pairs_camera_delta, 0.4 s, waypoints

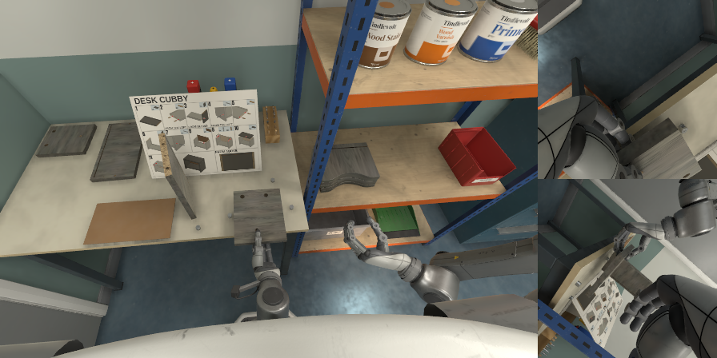R 261 131 712, -25 -83 50, -97 22 -12, 45, tips 14 20 134, 25 82 136, 6 81 135, -11 82 131. L -35 179 775, -11 -86 49, 4 -50 -87, 11, tips 16 -33 134, 25 -60 135, 4 -61 135, -11 -61 130. Base. Head -5 56. Camera 1589, 0 -56 -83

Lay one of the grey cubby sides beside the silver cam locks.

R: position x=+0 y=+0 z=+0 rotation rx=+0.0 ry=+0.0 rz=+0.0 grip=-1 thumb thumb_x=+0 thumb_y=+0 thumb_z=+0 index index_x=+0 index_y=+0 index_z=+0 middle middle_x=+0 middle_y=+0 middle_z=+0 ring ring_x=+0 ring_y=+0 ring_z=+1 | L: position x=+7 y=+17 z=+24 rotation rx=+0.9 ry=+2.1 rz=-0.8 grip=-11 thumb thumb_x=+1 thumb_y=-55 thumb_z=-35 index index_x=-6 index_y=+33 index_z=-19 middle middle_x=+1 middle_y=+15 middle_z=-7 ring ring_x=+0 ring_y=+6 ring_z=-2 | base forward=+0 left=+0 turn_left=+0.0
